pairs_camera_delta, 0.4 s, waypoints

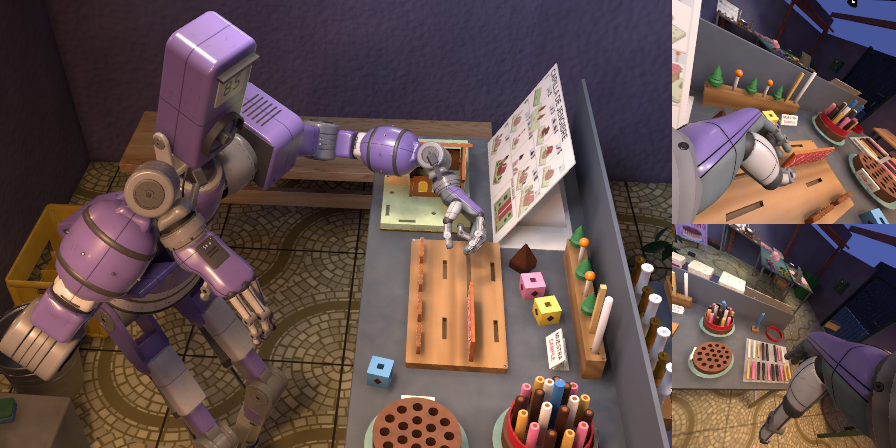R -146 126 1199, 3 75 66, 83 36 -44, 96, tips 15 -12 123, 21 106 124, 4 106 125, -13 107 122. L 271 48 1810, -28 92 -28, -96 -24 16, 24, tips 15 -28 124, 24 -66 125, 6 -66 125, -10 -40 66. Base. Camera 2171, -3 -75 -66

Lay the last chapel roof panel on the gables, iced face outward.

R: position x=+0 y=+0 z=+0 | L: position x=+28 y=+80 z=+2 rotation rx=-9.0 ry=-4.8 rz=-10.4 thumb thumb_x=+0 thumb_y=+1 thumb_z=+0 index index_x=+0 index_y=+0 index_z=+0 ring ring_x=+0 ring_y=+0 ring_z=-1 | base forward=+0 left=+0 turn_left=+0.0
